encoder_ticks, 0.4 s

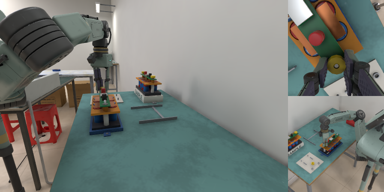R joints 54 114 -64 120 124 -98 18, 564 91 124, 0 0 -100, -83 56 0, 25. Torso joints 518. Camera 550 -599 284, 29 91 -29, 96 -29 2
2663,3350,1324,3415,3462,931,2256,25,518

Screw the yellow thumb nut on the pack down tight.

2665,3355,1322,3414,3465,934,2610,10,517
